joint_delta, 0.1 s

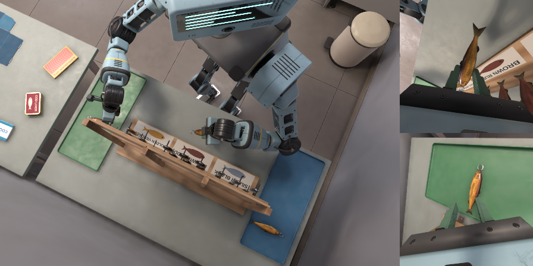R joints 66 28 -50 96 25 -85 -89, 597 -189 81, 50 -6 -86, -62 -72 -31, 42. L joints 29 37 -25 142 46 -101 10, 322 166 103, 16 -33 -93, 71 69 -12, 30. Torso joints 430. Base. Camera 520 329 1447, -13 -13 -98, -71 70 0

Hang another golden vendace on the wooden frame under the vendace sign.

R524475525432553464501500 L546422437498384486576498 B500500500
